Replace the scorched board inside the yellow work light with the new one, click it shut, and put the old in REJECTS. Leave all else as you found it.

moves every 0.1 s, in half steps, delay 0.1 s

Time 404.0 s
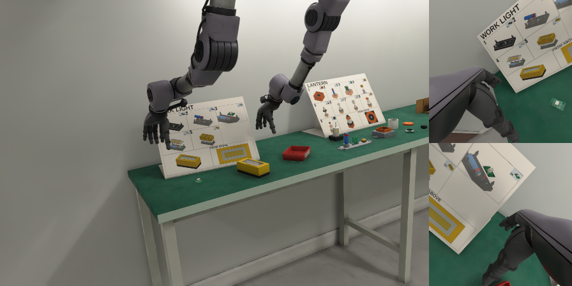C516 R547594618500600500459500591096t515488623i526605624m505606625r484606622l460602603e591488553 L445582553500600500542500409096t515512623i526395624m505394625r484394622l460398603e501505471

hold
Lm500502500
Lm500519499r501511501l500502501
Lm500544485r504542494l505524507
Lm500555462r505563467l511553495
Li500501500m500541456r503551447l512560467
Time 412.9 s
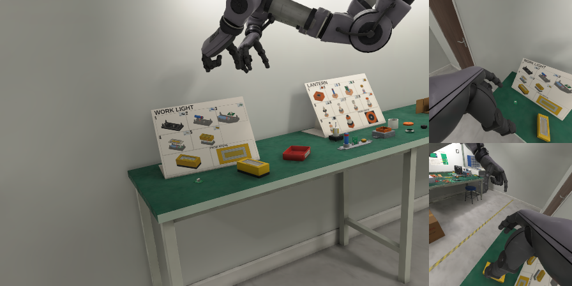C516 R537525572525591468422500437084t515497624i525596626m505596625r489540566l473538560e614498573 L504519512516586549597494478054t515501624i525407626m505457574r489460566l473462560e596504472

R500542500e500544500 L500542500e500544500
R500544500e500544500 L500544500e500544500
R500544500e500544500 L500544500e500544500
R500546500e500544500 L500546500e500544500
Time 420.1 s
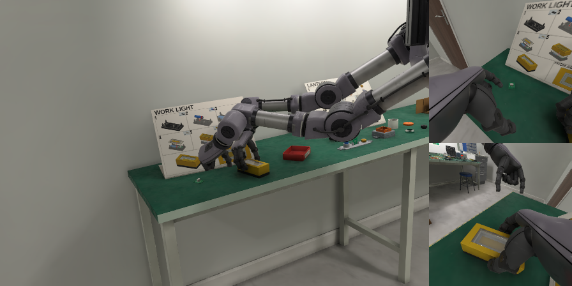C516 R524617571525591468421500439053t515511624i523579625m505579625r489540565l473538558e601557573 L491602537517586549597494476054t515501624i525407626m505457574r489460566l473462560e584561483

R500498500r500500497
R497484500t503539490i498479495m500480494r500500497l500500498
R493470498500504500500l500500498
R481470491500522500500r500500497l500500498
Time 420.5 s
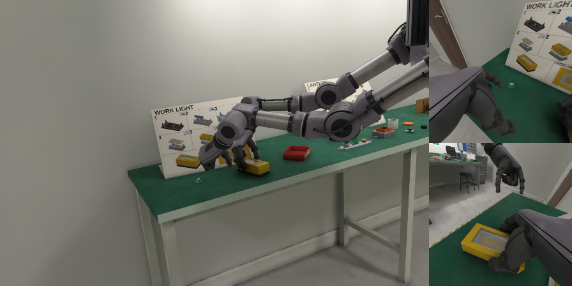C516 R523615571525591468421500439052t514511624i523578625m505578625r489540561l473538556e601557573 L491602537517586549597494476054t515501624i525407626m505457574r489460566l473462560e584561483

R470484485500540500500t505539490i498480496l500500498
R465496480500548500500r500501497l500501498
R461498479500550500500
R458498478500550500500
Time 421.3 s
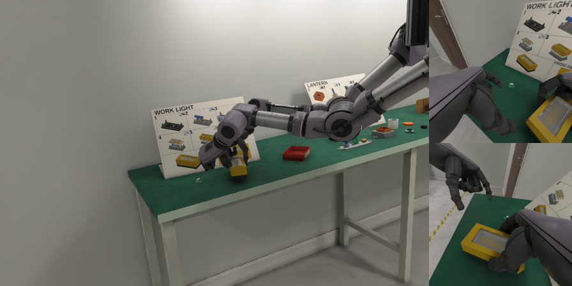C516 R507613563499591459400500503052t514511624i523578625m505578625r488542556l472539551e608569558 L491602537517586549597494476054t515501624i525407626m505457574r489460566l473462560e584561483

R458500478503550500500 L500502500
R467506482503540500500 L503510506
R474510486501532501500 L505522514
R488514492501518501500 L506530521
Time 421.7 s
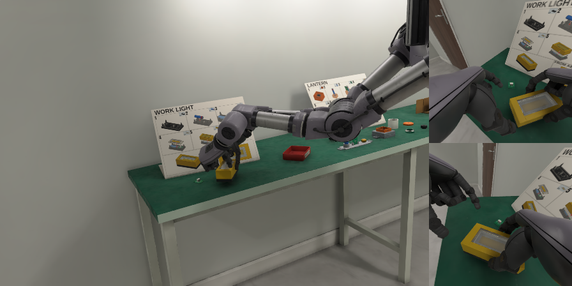C516 R500613560488591461405500530052t514511624i523578625m505578625r488542556l472539551e607569551 L491604538517586549597494476054t515501624i525407626m505457574r489460566l473462560e584561484

R494518497 L509532524
R499518501 L508528520
R499516501500500500500 L506522516
L504514510
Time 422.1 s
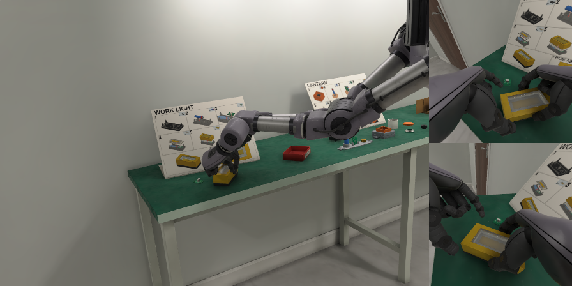C516 R499617559486591462406500535052t514511624i523578625m505578625r488542556l472539551e607568549 L493610542518586549597494476054t515501624i525407626m505457574r489460566l473462560e584560486

hold
L500500500
hold
L499500499500498500500
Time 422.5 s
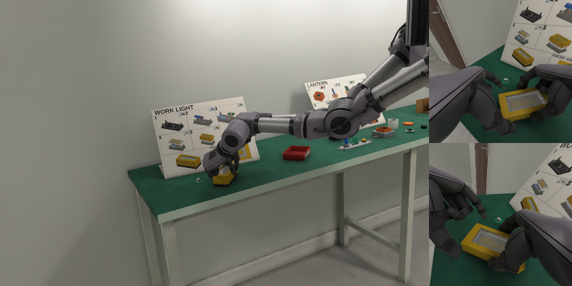C516 R498617559486591462406500535052t515511624i523578625m505578625r488542556l472539551e607568549 L493611543517586549597494476054t515501624i525407626m505457574r489460566l473462560e584560486

hold
L500500500
hold
L500504500t500497500i500502500
L500518500t500494500i500505500
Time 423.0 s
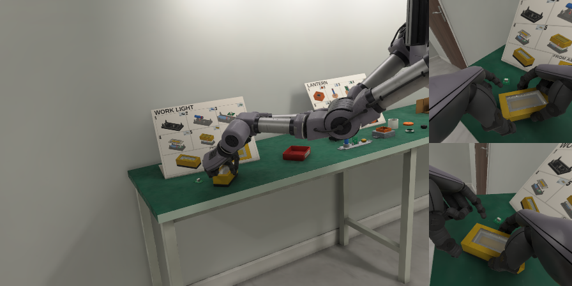C516 R499617559486591462406500535052t515511624i523578625m505578625r488542556l472539551e607568549 L493611543517586549597494477054t515501624i525407626m505457574r489460566l473462560e585560486

L500532500
Rt506539490m500481495r500501500l500501500 L500540500t500494500i500505500
L501540501t501484500i499515500m500500497r500500498l500500498
L500534500t500500501i500501500m500499500r500500501l500500499
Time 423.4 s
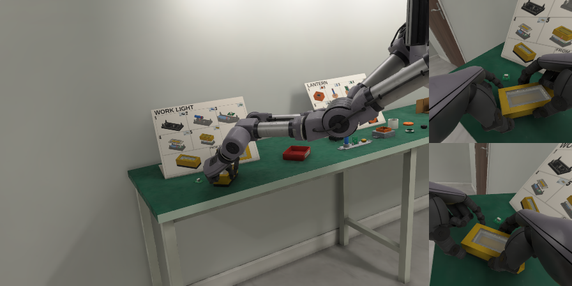C516 R499617559486591462406500535052t515511625i523578625m505578625r488542556l472540551e607568549 L493618543517586549597494477044t515494624i524413626m505457574r489460566l473462560e583559486

L500526500t499504500m500500501r500500501l500500501
L501520499t500507500i501493500r500500501l500500501
L500510500t500503500
Li500499500
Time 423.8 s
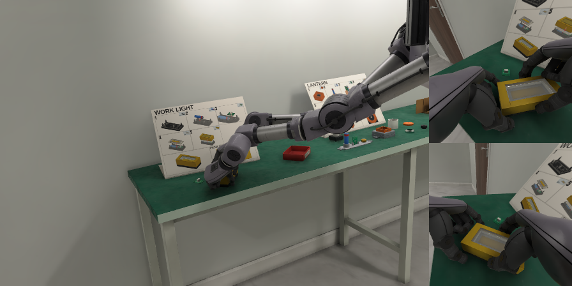C516 R499617559486591462406500535052t516511625i523578625m505578625r488543556l472540551e607568549 L493623543517586549597494477045t515495625i524413626m505456575r489460566l473462560e581556485

Lt500499500
Lt500499500i500501500
Lt500492500i499509500m500500498r500500498l500500499
Lt501483500i499517499m500500497r500500497l500500497
Rt503539490 Lt501481499i499519498m500500497r500500497
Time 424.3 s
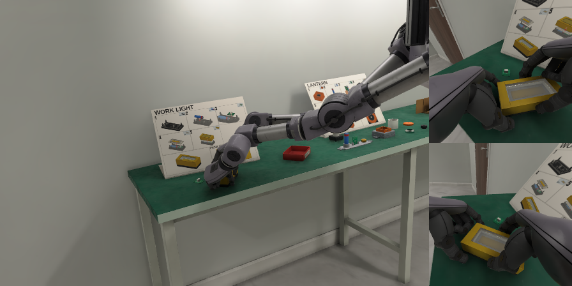C516 R498617559486591462406500535052t516511625i523578625m505578625r488543556l472540551e607568549 L493623543517586549597494477037t516490625i523420626m505456573r489460564l473462558e580555485

Lt500482498i499517497m500500497r500500497
Lt501470494i498528493m500500497r500500497l500500498
L500498500t501465492i497532491m500500497r500500497l500500498
Lt502462490i497536488m500500497r500500497l500500498
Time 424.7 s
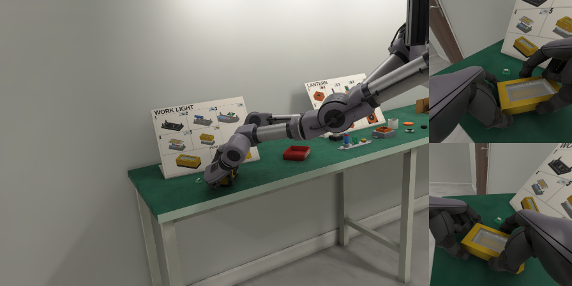C516 R499617559486591462406500535052t516511625i523578625m505578625r488543556l472540551e607568549 L493623543517586549597494477033t515487625i523421626m505456569r489460561l473462555e580555485

R500502500 L500500500500500503500t503462490i497537488m500500497r500499497l500499498
Lm500500497l500499498
L501500499m500500497r500499498l500499498
hold
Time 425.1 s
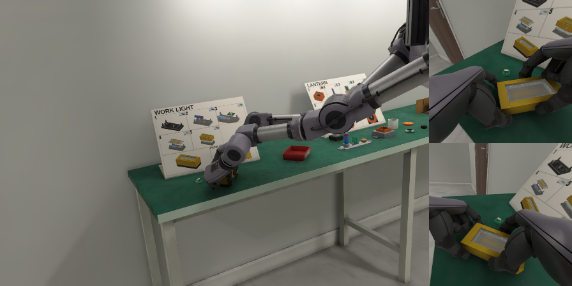C516 R498617559485591462406500535052t516511625i523578625m505578625r488543556l472540551e607568549 L493622543516586549597494477033t515486625i523421626m505456566r488459558l473462553e581556485

Lm500499498r500499498l500499498
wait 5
R500498500
R500494500
R500488500
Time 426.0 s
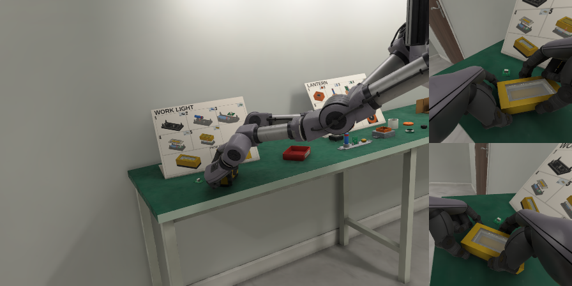C516 R499617559486591462406500535052t516511625i523578625m505578625r488543556l472540551e607568549 L493622543516586549597494477033t515486625i523421626m505455563r488458556l472461551e581556485

R500480500 Lt505463490m500500499r500499500l500499500
R499474501
R499468501
R499460501
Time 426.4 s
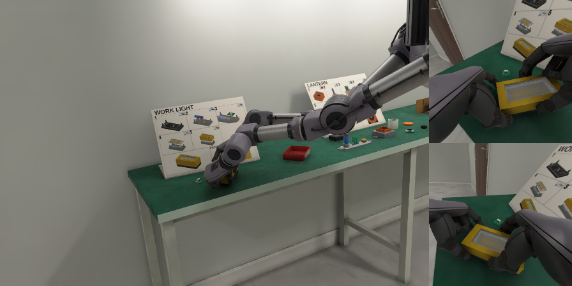C516 R499615559486592463406500535052t515511625i523578625m505578625r488543556l472540551e607568548 L493622543516586549597495477034t515487625i523422626m505455563r488457556l472460551e581556485

R500462500
R500472500
R499476499
R499484499
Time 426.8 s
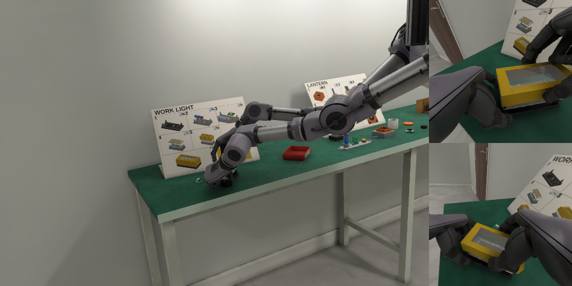C516 R499607559485591462406500535052t515511625i523578625m505578625r488543556l472540551e607568548 L493622543516586549597495477034t515487625i523422626m505455563r488457556l472460551e581556485

hold
hold
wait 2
R516500515500496500500 Lt504471494i497529492
R535500533500494500500 Lt501490499i499510499
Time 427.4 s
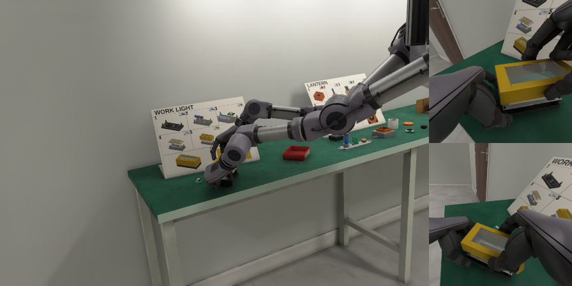C516 R499606559486591462406500535052t515511625i523578625m505578625r488543556l472540551e607568548 L493622543516586549597495477034t515487625i523422626m505455563r488457556l472460551e581556485

R556502549500490500500 Lt500501500i500499500
R567502558500488500500
R575500567500486500500 Lt500501500
R579502571499484499500 Li500500499
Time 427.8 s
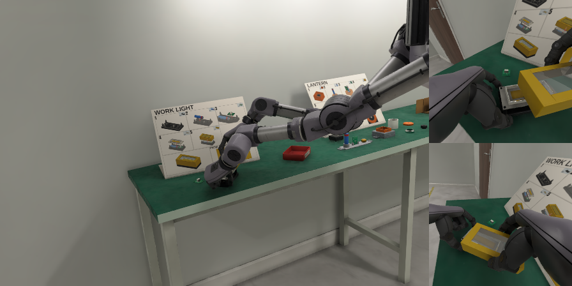C516 R509606568488591462404499529052t515511625i523578625m505578625r488543556l472540551e613575553 L493622543516586549597495477037t514489625i524419626m505455563r488457556l472460551e581556485

R576510568500484497500 L500498500t500503500i500498500
R568522562500486497500 L500494500t500507499i500494500m500501503r500501503l500501502
R544542539500490500500 L497482497t501508499i501491500m500501506r500501505l500501504
R519558518 L496466493t501508500i501490500m500500507r500501505l500501504
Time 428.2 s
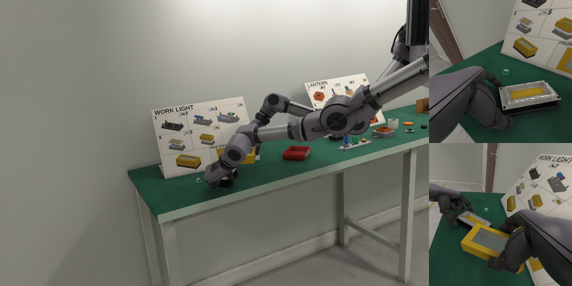C516 R524608581492592461402500519052t515511625i523578625m505578625r488543556l472540551e624582565 L493622543516586549597495477041t514492625i524417626m505456563r488457556l472460551e582557485

R506554503 L495446486t500508500i501490500m500500506r500501506l500501505
R500538500 L498432480m500500506r500501505l500501504
R500524500 L509426462i500498500r500501504l500501504
R500516500 L522430444r500501502l500501502
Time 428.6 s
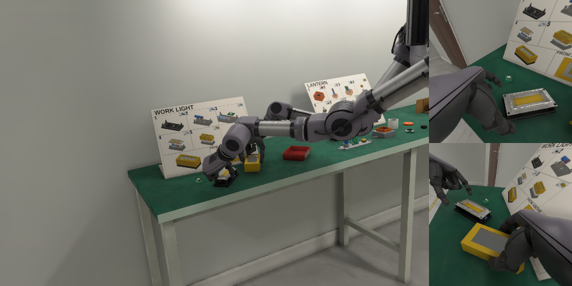C516 R527619584493592461401500517052t515511625i523578625m505578625r488543556l472540551e628584567 L492610539516586549597495477057t515502624i525404626m505456573r489459564l473462558e587564484

R501510499 L534446425
Rt502539490 L540458417
L546464411
L546466414
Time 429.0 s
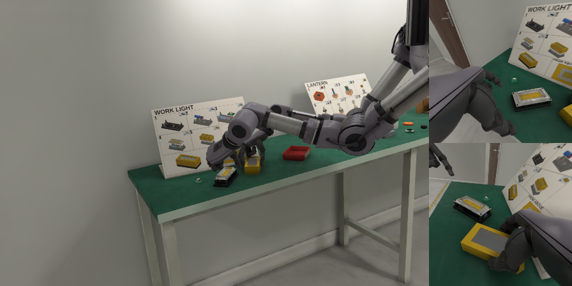C516 R527620584493592460401500517052t515511625i523578625m505578625r488543556l472540551e628584567 L500598524515586549597496477057t515503624i525405626m505456574r489460566l473462559e595575478

L543470420
L537470428
L532474438
L525480450
